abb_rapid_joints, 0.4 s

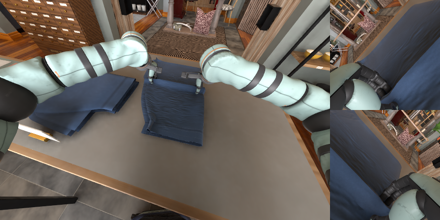R joints 94 62 -54 105 88 -115 117, 660 -193 15, 3 -1 -100, 94 -35 3, 26, tips 13 22 104, 18 59 105, 4 61 105. L joints 113 38 -74 71 88 -72 63, 733 2 15, 3 -1 -100, -94 35 -3, 19, tips 13 -26 103, 17 -57 105, 3 -59 104. Torso joints 52. Base. Head -5 27. Camera 304 -8 335, 61 -8 -79, -8 -100 4
T_ROB_R: MoveAbsJ [94.0,61.6,-54.3,105.1,88.2,-115.0,117.3], vmax, fine, tool0;
T_ROB_R: g_MoveTo 25.7;
T_ROB_R: Set_thumb [12.9,21.7,103.6];
T_ROB_R: Set_index [17.8,58.8,104.7];
T_ROB_R: Set_middle [3.6,61.0,104.7];
T_ROB_L: MoveAbsJ [113.4,38.3,-74.2,70.8,87.7,-72.1,63.1], vmax, fine, tool0;
T_ROB_L: g_MoveTo 19.0;
T_ROB_L: Set_thumb [13.2,-26.3,103.0];
T_ROB_L: Set_index [17.4,-56.8,104.8];
T_ROB_L: Set_middle [3.4,-59.0,104.3];
Set_torso [51.8];
Set_base [0.0,0.0,0.0];
Set_head [-5.1,27.0];

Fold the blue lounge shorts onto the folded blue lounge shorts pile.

T_ROB_R: MoveAbsJ [93.6,61.6,-54.4,105.3,87.6,-114.7,117.3], vmax, fine, tool0;
T_ROB_R: g_MoveTo 0.3;
T_ROB_R: Set_thumb [15.0,47.0,95.7];
T_ROB_R: Set_index [17.2,40.5,99.5];
T_ROB_R: Set_middle [3.6,50.2,101.9];
T_ROB_L: MoveAbsJ [113.3,38.4,-74.3,71.2,87.4,-71.9,63.3], vmax, fine, tool0;
T_ROB_L: g_MoveTo 0.0;
T_ROB_L: Set_thumb [14.2,-38.6,99.9];
T_ROB_L: Set_index [17.1,-46.5,102.1];
T_ROB_L: Set_middle [3.4,-51.3,103.4];
Set_base [0.1,0.1,0.0];
Set_head [-4.9,27.0];
